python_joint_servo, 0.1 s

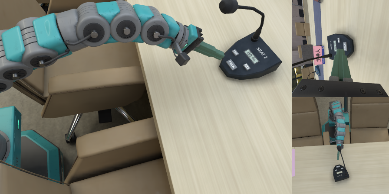R joints -17 12 8 11 -32 14 -68, 879 4 846, 84 -15 -53, -52 6 -85, 0. Torso joints 207. Camera 573 -424 1461, 10 47 -87, 98 -20 1
arm.servo_j([-0.299, 0.216, 0.132, 0.187, -0.560, 0.252, -1.194])
arm.gripper.move(0.000)
torso.move(0.207)

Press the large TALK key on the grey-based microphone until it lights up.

arm.servo_j([-0.313, 0.249, 0.148, 0.154, -0.521, 0.256, -1.252])
